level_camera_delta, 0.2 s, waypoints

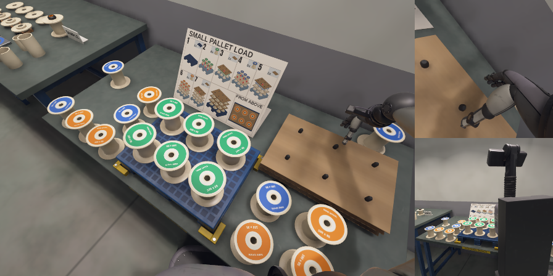R 468 521 383, -18 97 -15, 46 22 86, 81, tips 12 -12 102, 18 91 103, 3 91 104, -10 92 101. Base. Camera 637, 0 82 57, 100 0 0

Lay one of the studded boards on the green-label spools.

R499512498500501501500t500500500i500499500m500500500r500500500 B500500500
